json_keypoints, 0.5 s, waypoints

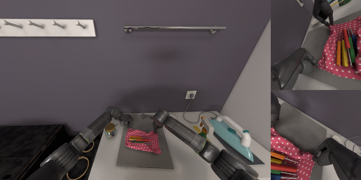R 553 -121 262, -14 3 -99, 97 -19 -14, 0, tips 13 39 124, 17 52 126, 6 45 63, -10 43 56, -22 42 51. L 598 76 239, 0 0 -100, -59 81 0, 0, tips 10 -44 124, 17 -50 125, 6 -45 63, -10 -43 56, -22 -42 51. Base. Camera 95 3 822, 89 4 -45, 4 -100 0
{"right": {"points": [569.6, -124.1, 380.7, 542.9, -118.8, 263.4, 562.4, -122.5, 260.5], "thumb": [12.9, 38.8, 124.3], "index": [16.7, 51.6, 125.6], "middle": [6.4, 44.8, 62.9], "ring": [-10.0, 43.4, 55.7], "little": [-21.9, 41.7, 50.6]}, "left": {"points": [598.1, 75.9, 358.9, 592.3, 83.8, 238.9, 604.1, 67.7, 238.9], "thumb": [9.5, -44.1, 124.0], "index": [17.1, -49.8, 125.2], "middle": [6.4, -44.8, 63.1], "ring": [-10.0, -42.9, 56.0], "little": [-22.0, -41.8, 50.9]}, "base": [0.0, 0.0, 0.000]}

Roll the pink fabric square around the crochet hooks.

{"right": {"points": [587.2, -127.8, 370.5, 561.2, -122.5, 253.0, 580.9, -126.3, 250.2], "thumb": [16.4, 54.5, 118.6], "index": [19.5, 37.3, 120.0], "middle": [6.4, 44.5, 63.0], "ring": [-10.0, 43.0, 55.8], "little": [-21.2, 40.9, 51.2]}, "left": {"points": [597.9, 76.2, 357.9, 592.0, 84.3, 237.9, 603.7, 68.1, 237.9], "thumb": [16.4, -58.6, 119.0], "index": [19.8, -35.3, 119.2], "middle": [6.5, -44.9, 63.0], "ring": [-10.0, -43.1, 55.9], "little": [-21.3, -41.0, 51.4]}, "base": [0.1, 0.0, 0.000]}
